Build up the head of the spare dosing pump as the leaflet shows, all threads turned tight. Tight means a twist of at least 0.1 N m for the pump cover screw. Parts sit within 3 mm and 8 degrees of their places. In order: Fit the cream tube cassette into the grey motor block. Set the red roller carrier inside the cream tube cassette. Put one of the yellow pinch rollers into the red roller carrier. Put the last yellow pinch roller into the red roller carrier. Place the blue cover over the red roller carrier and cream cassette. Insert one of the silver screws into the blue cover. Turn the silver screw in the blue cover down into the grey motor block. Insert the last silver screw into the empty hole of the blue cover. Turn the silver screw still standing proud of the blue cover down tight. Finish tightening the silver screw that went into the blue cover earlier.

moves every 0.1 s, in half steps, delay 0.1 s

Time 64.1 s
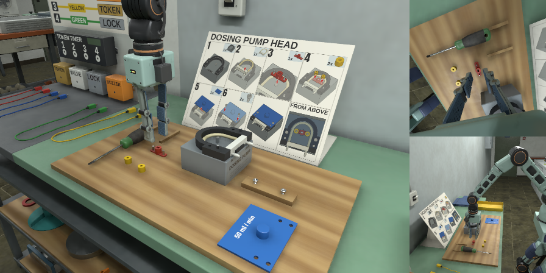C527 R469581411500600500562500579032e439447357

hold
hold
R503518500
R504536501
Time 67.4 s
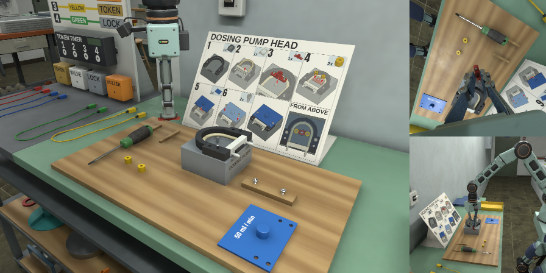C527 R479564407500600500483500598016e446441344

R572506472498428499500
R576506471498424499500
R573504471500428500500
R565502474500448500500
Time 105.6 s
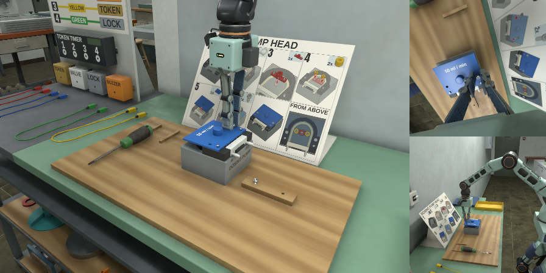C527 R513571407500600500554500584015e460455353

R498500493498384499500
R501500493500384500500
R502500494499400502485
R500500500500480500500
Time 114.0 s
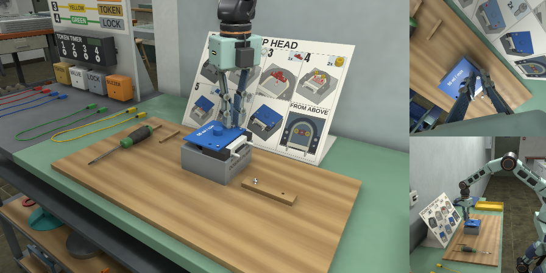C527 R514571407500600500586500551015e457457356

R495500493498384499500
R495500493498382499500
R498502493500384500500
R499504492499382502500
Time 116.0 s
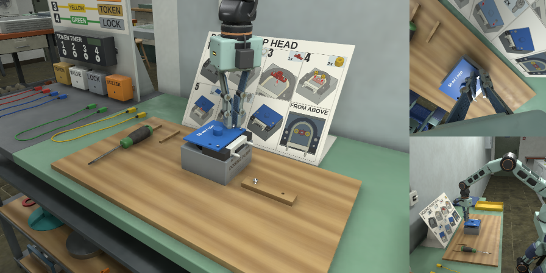C527 R514571407500600500596501526009e457457357

R502500501501518498506
R497498500500428500500
R496498499498390499500
R493498496498380499500
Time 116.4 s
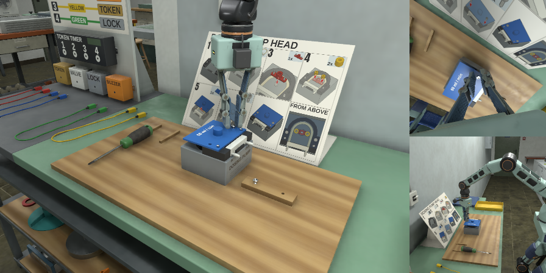C527 R515571408500600500595500531015e456458358

R491500495500380500500
R495500493500380500500
R498500493500382500500
R498500493500384500500e530494468
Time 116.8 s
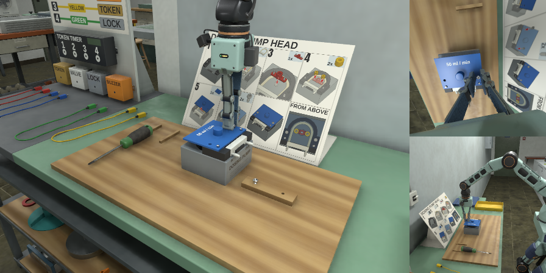C527 R513571406500600500534500594015e460455353

R501500493500384500500
R502500494500398500485
R500500500500480500500
R499502504500570500500
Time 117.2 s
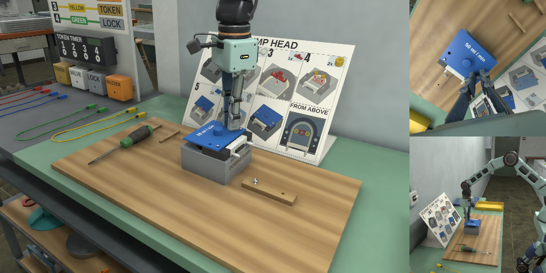C527 R513571405500600500461500592010e466454346

R499500507500610500500
R501500508502616501500
R502500507502618501500
R503500508500620500500
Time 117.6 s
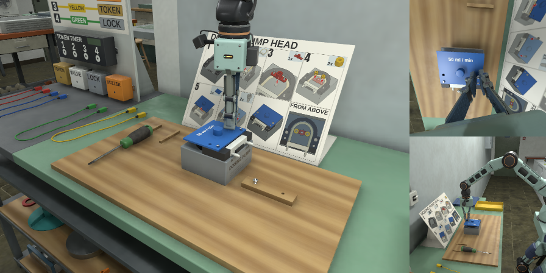C527 R513571406500600500539500592009e462455351

R505500507500620500500
R506500505501618498500
R507500504501618498500
R506500502500600500510
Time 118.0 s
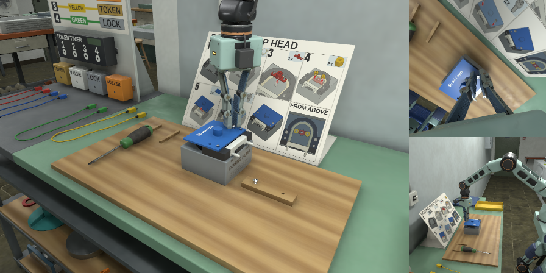C527 R514571407500600500597500526009e457457357

R502500501500516500505
R496498502501430498500
R494498498500390497500e522484472
R494500495498382499500
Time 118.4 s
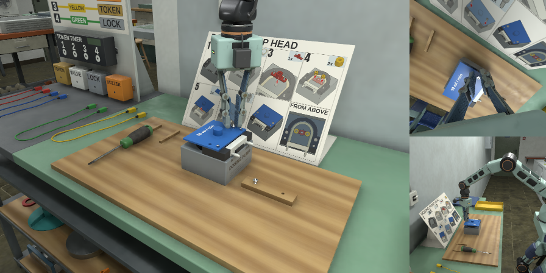C527 R514571408500600500595500532015e456458358

R495500493500382500500
R495500493500384500500
R497500492500382500500
R498502493500382500500
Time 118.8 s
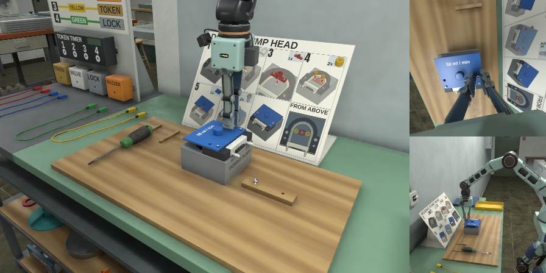C527 R513571406500600500535500594015e461455352

R501502493498380499500
R501500493498400499485
R498500499499480502500
R499500504500572503500
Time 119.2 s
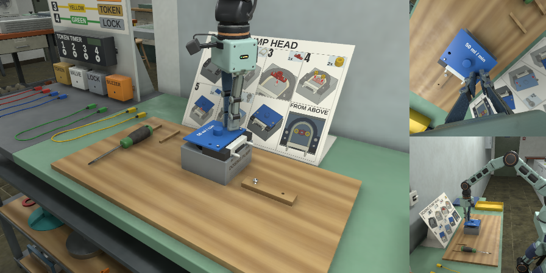C527 R513571405501600500461500592010e466454347

R499500507502612501500
R501500508500618500500
R503500508500618500500
R505500507500620500500
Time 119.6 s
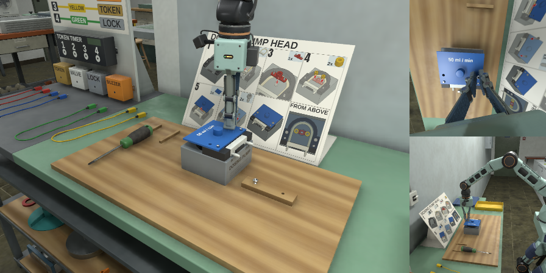C527 R513571406499600500540501592009e462455351

R506500505501616498500
R506500505501618498500
R507500504500618500500e483510520
R507500501500602500510
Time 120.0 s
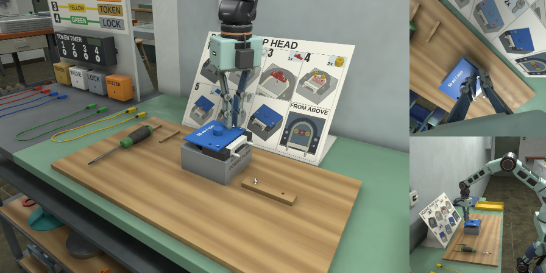C527 R514571407500600500597500526009e457457357

R502500501501518498506
R494498500500432497500
R493500496498392499500
R493500496500382500500
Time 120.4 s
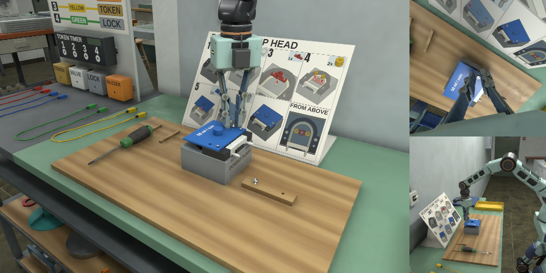C527 R514571408500600500595500531015e456457358

R494500495500384500500
R497498495498386499500
R498500493498382499500
R499504492499382502500
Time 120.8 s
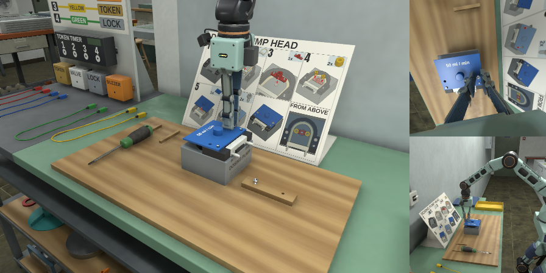C527 R513571407501600500536500593015e460455352

R499504492499386502500
R501502493500394500500
R501502496500434500500
R501502498500476500500
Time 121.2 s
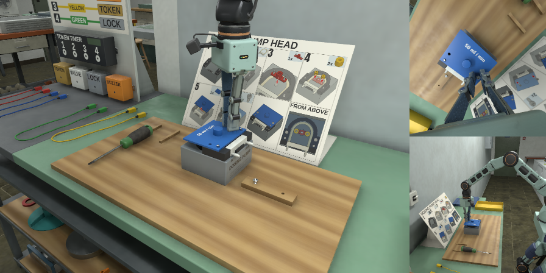C527 R513571405500600500458500591015e466454347

hold
hold
R500502506500550500485
R499502507500598500500
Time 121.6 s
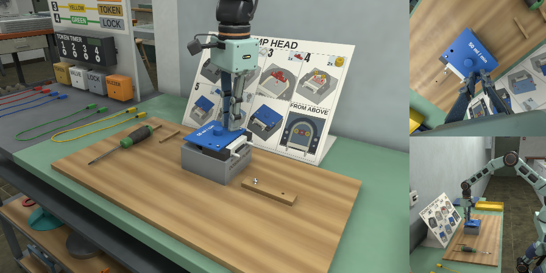C527 R513571405500600500458500591015e466454346

R498502509500616500500
R501502508500616500500e480506523
R502502507503614500500
R505502507501614498500
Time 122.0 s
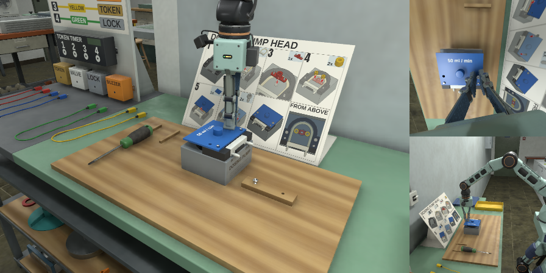C527 R513571406500600500542500591010e462455352

R505502507500616500500
R506502505500616500500
R507502504501616498500
R506502502501600498510
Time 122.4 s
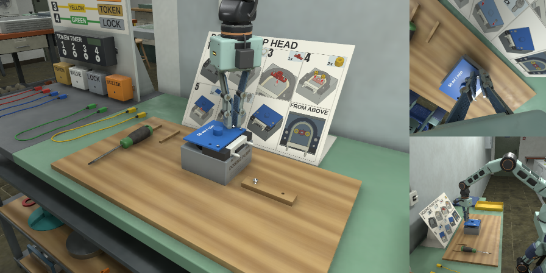C527 R514571407500600500597501526009e457457357

R502500501501518498505
R496498502501432498500
R493498499500388500500
R494498495498378499500
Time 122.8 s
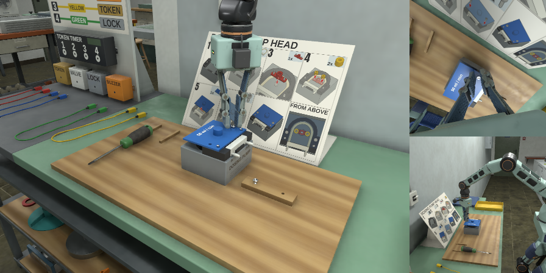C527 R514571408500600500595500531014e456457358

R495500493498380499500
R495500493500384500500
R498500493500384500500
R498502493500382500500
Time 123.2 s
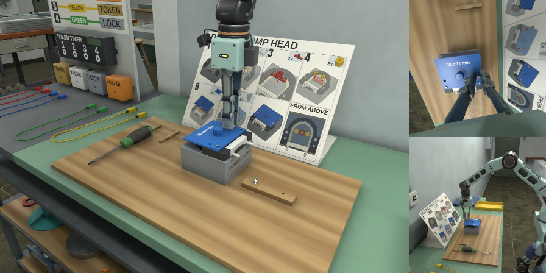C527 R513571406500600500534500594015e460455353

R498502493500384500500e532498469
R501502493500396500486
R504502498500482500500
R500502506500570500500
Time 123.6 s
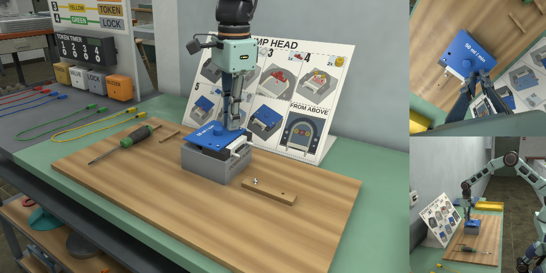C527 R513571405500600500461500592010e466454346

R501502508500610500500
R501502508500620500500
R503502508502620501500
R505502507502618501500
